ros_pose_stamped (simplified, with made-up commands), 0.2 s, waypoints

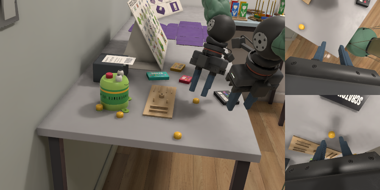R 624 -39 43, 28 25 -93, -65 76 0, 38. L 577 192 118, 6 -37 -93, -98 -18 1, 38. Camera 862 858 474, -6 -89 -45, -100 4 4
right_pose: {position: {x: 0.6237, y: -0.0391, z: 0.0432}, orientation: {x: -0.340, y: 0.921, z: 0.068, w: 0.179}}
right_gripper: {position: 0.0377}
left_pose: {position: {x: 0.5767, y: 0.1921, z: 0.1178}, orientation: {x: 0.753, y: -0.629, z: 0.145, w: 0.124}}
left_gripper: {position: 0.0377}

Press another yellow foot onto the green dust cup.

right_pose: {position: {x: 0.6246, y: -0.0381, z: 0.0281}, orientation: {x: -0.340, y: 0.921, z: 0.068, w: 0.179}}
left_pose: {position: {x: 0.5766, y: 0.1920, z: 0.1179}, orientation: {x: 0.753, y: -0.629, z: 0.144, w: 0.124}}
